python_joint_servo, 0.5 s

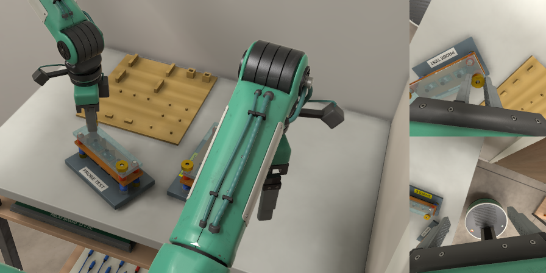R joints 49 5 -50 89 43 -115 58, 578 10 301, 0 0 -100, 0 -100 0, 110. L joints 24 78 -74 121 48 -56 -127, 313 407 103, 1 0 -100, 1 100 0, 23. Torso joints 856. Base. Camera 384 -531 917, 14 72 -68, 99 -15 5
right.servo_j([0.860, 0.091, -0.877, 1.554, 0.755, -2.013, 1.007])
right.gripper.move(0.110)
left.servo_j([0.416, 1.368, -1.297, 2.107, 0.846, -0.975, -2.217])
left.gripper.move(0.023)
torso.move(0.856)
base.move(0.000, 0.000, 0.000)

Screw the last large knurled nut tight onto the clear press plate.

right.servo_j([0.862, 0.089, -0.877, 1.552, 0.756, -2.015, 1.007])
left.servo_j([0.497, 1.368, -1.393, 2.098, 0.840, -0.956, -2.635])
left.gripper.move(0.014)
